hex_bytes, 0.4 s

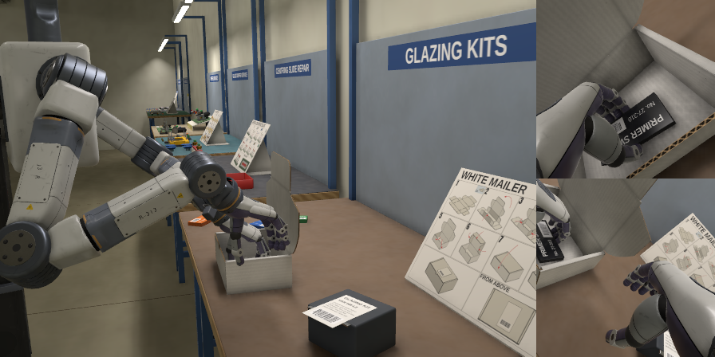R -32 337 998, 11 99 9, 76 -14 64, 73, tips 15 3 124, 21 91 125, 4 91 125, -13 91 122, -28 93 108. L -65 461 1237, 0 100 -1, -100 0 -6, 49, tips 15 -13 124, 21 -78 125, 4 -78 126, -13 -78 122, -27 -74 109. Base. Camera 480, -1 18 98, 100 3 0

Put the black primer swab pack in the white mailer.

8008008008008008003CE80080080080080080080080080080080080080080080080180B8038008008006FB80191782580976680E80277D80F7F87AD80A8017CE800800800800
